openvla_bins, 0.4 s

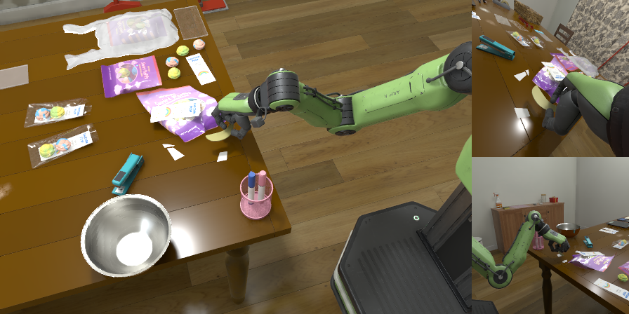R -18 -63 1040, -13 63 77, -79 -53 30, 6, tips 18 32 106, 18 61 108, 6 43 67, -10 41 60. Camera 844, -1 -59 -81

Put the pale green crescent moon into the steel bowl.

101 112 76 123 107 125 9 128 128 128 128 128 128 128 128 128 128 128 128
